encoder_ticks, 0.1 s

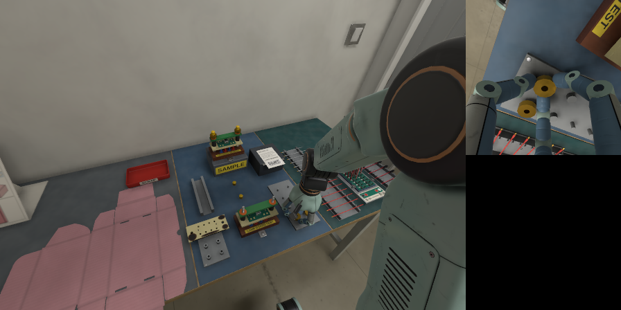R joints 24 7 129 8 34 -31, 308 -144 27, 0 0 -100, 100 1 0, 22, tips 0 -18 147, 18 11 146, -15 9 147. Torso joints 153. Base. Camera 61 181 611, 70 -26 -66, -34 -94 0
2321,2129,3513,2141,2431,1695,22,0,-18,147,18,11,146,-15,9,147,153,0,0,2048

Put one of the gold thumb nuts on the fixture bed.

2323,2107,3505,2136,2460,1687,7,0,-13,145,12,8,143,-9,5,144,153,0,0,2048
